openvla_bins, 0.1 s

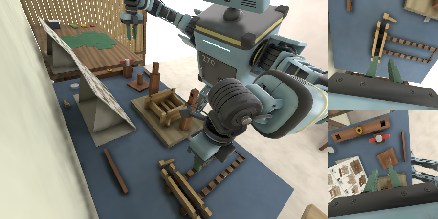R -188 -422 874, -12 76 64, 80 -31 51, 28. L 103 144 408, -10 74 66, 79 -34 50, 26. Base. Camera 567, 11 -75 -65

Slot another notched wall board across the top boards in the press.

128 128 128 128 128 128 64 126 142 140 128 128 128 61 128 128 128
